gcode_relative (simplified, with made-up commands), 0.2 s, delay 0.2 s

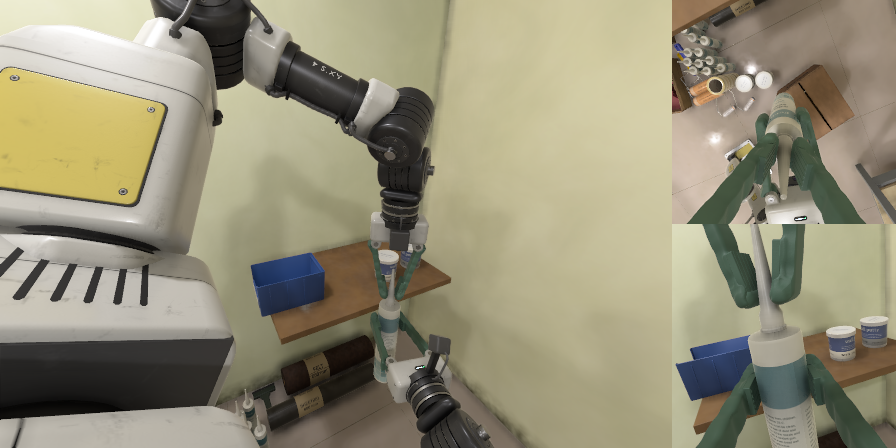R 544 395 186, 35 94 -1, 94 -35 0, 37. L 543 391 269, 0 1 -100, 76 -65 -1, 12. Camera 209 78 604, 50 78 -39, 84 -54 0

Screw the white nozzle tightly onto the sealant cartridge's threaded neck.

T1 G91 G1 X0.0 Y0.0 Z0.0 A0.0 B0.0 C0.0 S74.6
T2 G91 G1 X0.0 Y0.0 Z0.0 A0.0 B0.0 C0.0 S6.7
